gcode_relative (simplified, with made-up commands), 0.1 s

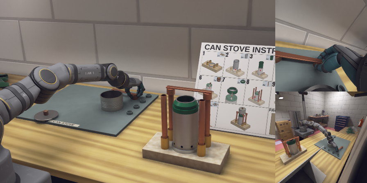R 784 -36 30, 37 17 -91, 76 -62 20, 16, tips 12 26 104, 18 57 106, 3 53 105. Base. Camera -420 -670 573, 83 43 -36, 44 -90 -5

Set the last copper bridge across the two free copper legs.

G91 G1 X-1.1 Y12.8 Z1.0 A0.0 B0.0 C0.0 S1.5
